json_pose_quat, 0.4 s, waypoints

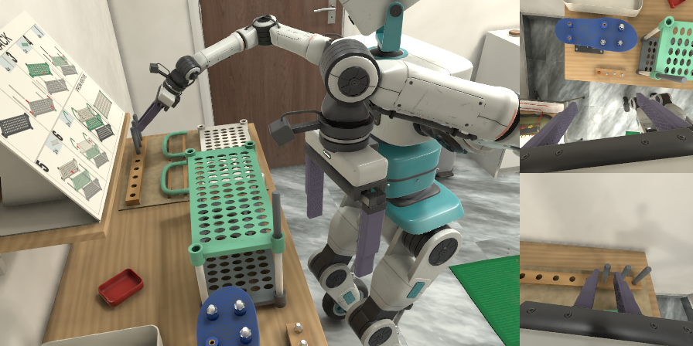R 613 -547 142, 67 -22 -71, -31 -95 0, 32. L 439 400 345, 0 0 -100, 0 -100 0, 128. Base. Camera 709 802 786, -29 -78 -56, -92 39 -5
{"right": {"position": [0.613, -0.547, 0.142], "rotation": [0.062, 0.913, -0.144, 0.378], "gripper": 0.032}, "left": {"position": [0.439, 0.400, 0.345], "rotation": [0.000, 1.000, 0.001, 0.000], "gripper": 0.128}, "base": [0.000, 0.000, 0.000]}

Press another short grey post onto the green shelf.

{"right": {"position": [0.660, -0.563, 0.092]}}
